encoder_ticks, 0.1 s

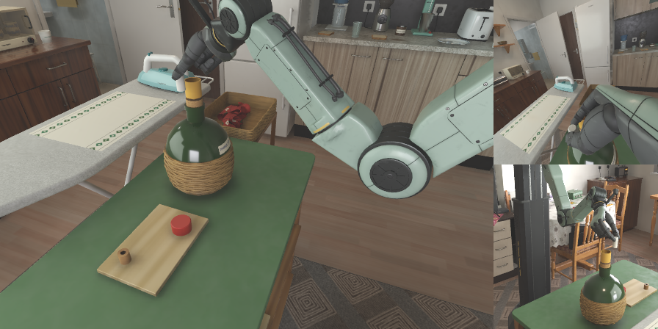R joints 10 28 103 -23 -79 81, 775 -178 378, 71 12 -69, 16 -99 0, 7, tips 20 36 149, 21 71 151, 8 54 76, -14 51 67. Torso joints 717. Camera 380 417 588, 30 -77 -56, -93 -36 1
2158,2362,3222,1787,1153,2970,7,20,36,149,21,71,151,8,54,76,-14,51,67,717

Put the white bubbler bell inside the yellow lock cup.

2199,2400,3190,1794,1154,2955,0,21,49,146,23,58,147,8,53,76,-14,51,68,717
